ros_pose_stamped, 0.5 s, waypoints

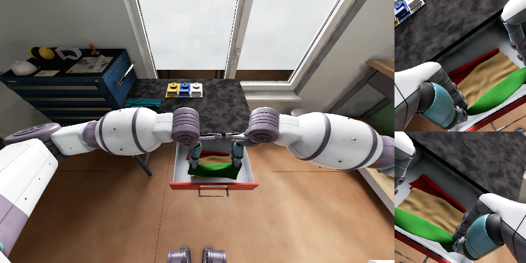R 455 -173 874, -45 0 -90, 90 0 -45, 0, tips 21 47 154, 31 64 155, 6 61 154. L 450 13 875, -45 0 -89, -89 1 45, 0, tips 21 -46 154, 30 -64 155, 6 -62 154. Base. Head 0 52. Camera 198 0 1419, 62 0 -79, 0 -100 0
right_pose: {position: {x: 0.4548, y: -0.1735, z: 0.8741}, orientation: {x: -0.687, y: -0.690, z: 0.163, w: 0.161}}
right_gripper: {position: 0.0000}
right_thumb: {thumb_x: 0.0213, thumb_y: 0.0474, thumb_z: 0.1535}
right_index: {index_x: 0.0309, index_y: 0.0640, index_z: 0.1549}
right_middle: {middle_x: 0.0057, middle_y: 0.0612, middle_z: 0.1537}
left_pose: {position: {x: 0.4496, y: 0.0127, z: 0.8753}, orientation: {x: 0.685, y: -0.690, z: -0.166, w: 0.165}}
left_gripper: {position: 0.0000}
left_thumb: {thumb_x: 0.0211, thumb_y: -0.0457, thumb_z: 0.1538}
left_index: {index_x: 0.0297, index_y: -0.0636, index_z: 0.1551}
left_middle: {middle_x: 0.0056, middle_y: -0.0623, middle_z: 0.1539}
base: {forward: 0.0000, left: 0.0000, turn_left: 0.000}
head: {pan: 0.000, tilt: 0.907}

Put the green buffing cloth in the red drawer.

right_pose: {position: {x: 0.4200, y: -0.1734, z: 0.8473}, orientation: {x: -0.686, y: -0.689, z: 0.165, w: 0.164}}
right_thumb: {thumb_x: 0.0222, thumb_y: 0.0614, thumb_z: 0.1490}
right_index: {index_x: 0.0297, index_y: 0.0541, index_z: 0.1510}
right_middle: {middle_x: 0.0060, middle_y: 0.0586, middle_z: 0.1525}
left_pose: {position: {x: 0.4157, y: 0.0137, z: 0.8483}, orientation: {x: 0.683, y: -0.688, z: -0.173, w: 0.171}}
left_thumb: {thumb_x: 0.0224, thumb_y: -0.0609, thumb_z: 0.1490}
left_index: {index_x: 0.0291, index_y: -0.0529, index_z: 0.1509}
left_middle: {middle_x: 0.0060, middle_y: -0.0607, middle_z: 0.1527}
base: {forward: 0.0003, left: 0.0005, turn_left: 0.000}
